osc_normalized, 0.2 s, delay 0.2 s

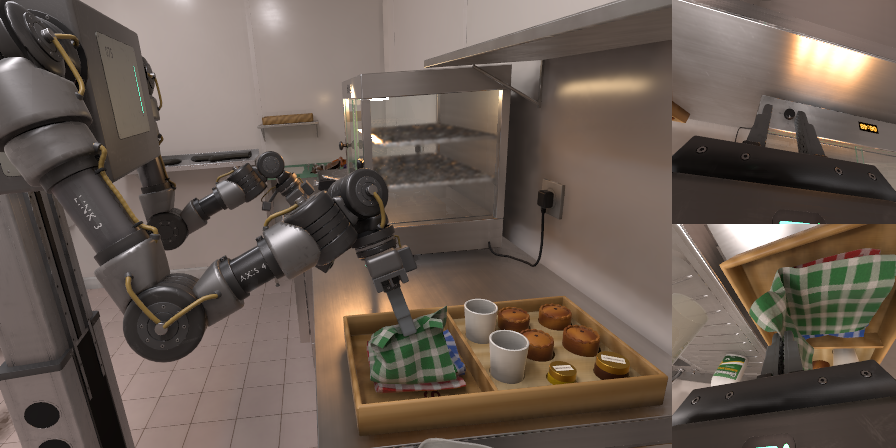R 548 -344 117, 25 -31 -92, 19 95 -27, 4. L 506 232 122, 59 -7 -81, 12 99 0, 33. Base. Camera 362 -861 456, 16 94 -30, 98 -19 -7

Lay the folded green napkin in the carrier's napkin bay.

[0.017, 0.082, -0.043, -0.056, 0.063, -0.012, 1.00, 0.000, 0.000, 0.000, 0.000, 0.000, 0.000, 0.41, 0.000, 0.000, 0.000]
